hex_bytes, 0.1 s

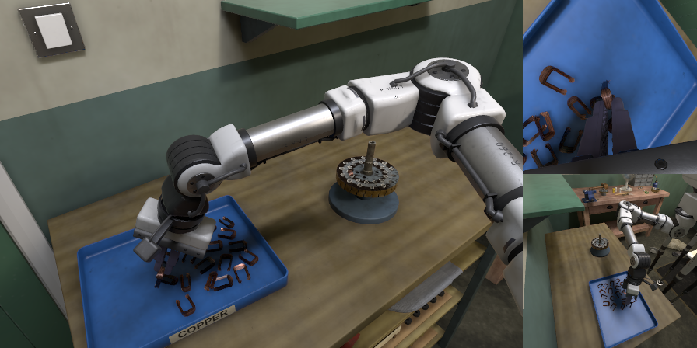R -186 453 380, -39 92 4, -92 -39 10, 7. Base. Camera 522, -3 58 81, 100 5 0

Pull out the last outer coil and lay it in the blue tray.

8097E385A800800800FFF800800800
